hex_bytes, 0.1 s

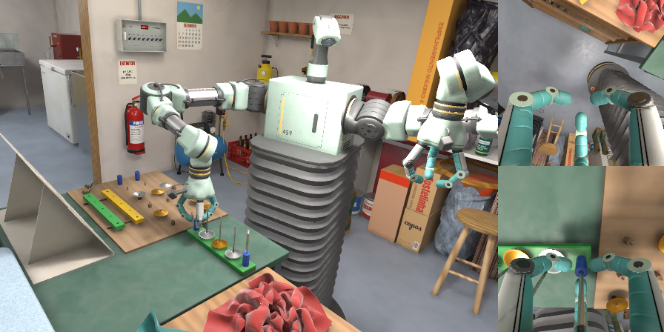R -110 549 922, -1 100 -2, -23 2 97, 29, tips 0 -23 133, 19 11 132, -20 11 132. L 423 292 726, 0 100 0, -99 0 -11, 31, tips 0 23 132, 20 -12 133, -20 -12 133. Base. Camera 1410, 3 36 93, 100 -8 0

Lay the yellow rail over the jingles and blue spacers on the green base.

8097FB70B800800800CB18008008008008008008037FD80D800800800800800800C88800800800800800800800800800800800800
